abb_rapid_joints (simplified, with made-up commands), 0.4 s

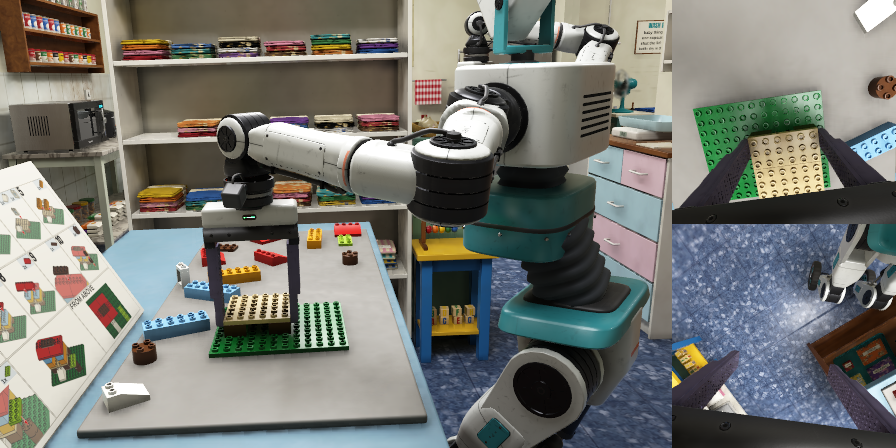R joints -7 114 30 112 -59 100 -147, 341 -377 1080, 0 0 -100, 0 100 0, 128. L joints 106 116 -100 117 -94 97 133, 236 544 888, 0 0 -100, 74 67 0, 95. Torso joints 321. Base. Camera -353 1082 1222, 61 -75 -25, -78 -62 -3
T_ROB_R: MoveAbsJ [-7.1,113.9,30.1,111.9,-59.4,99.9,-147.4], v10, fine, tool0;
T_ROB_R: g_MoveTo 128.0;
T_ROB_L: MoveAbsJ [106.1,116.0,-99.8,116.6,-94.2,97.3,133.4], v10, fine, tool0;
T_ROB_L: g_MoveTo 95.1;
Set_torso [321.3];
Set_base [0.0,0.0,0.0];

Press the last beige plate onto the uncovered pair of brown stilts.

T_ROB_R: MoveAbsJ [-7.1,113.8,30.1,112.0,-59.4,99.9,-147.4], v10, fine, tool0;
T_ROB_L: g_MoveTo 108.1;
Set_base [-0.1,0.0,0.0];
